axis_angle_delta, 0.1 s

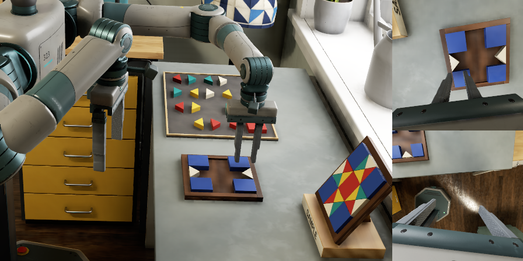R 381 -353 227, 0 0 -100, 0 -100 0, 128. L 670 -2 52, 0 0 -100, -98 -22 0, 34. Camera 706 -1547 967, -10 87 -48, 98 16 8

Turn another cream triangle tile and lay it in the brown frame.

right position: 0.0 0.0 0.0; rotation: -0.77 -0.63 -0.11 0.1
left position: -2.3 6.4 0.9; rotation: 0.08 0.11 -0.99 0.5; gripper: 4.1
